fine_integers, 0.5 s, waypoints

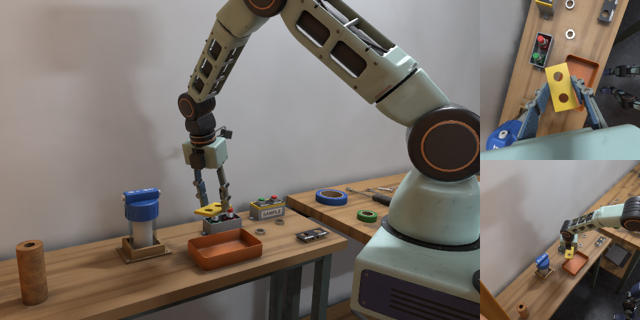R 565 -135 142, 2 -28 -96, -99 -13 1, 52. Camera -29 647 505, 53 -81 -24, -83 -56 3
56492,-13514,14170,21980,-19308,3048,5247

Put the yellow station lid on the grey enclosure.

60896,-23799,12477,15970,-23228,2963,4321
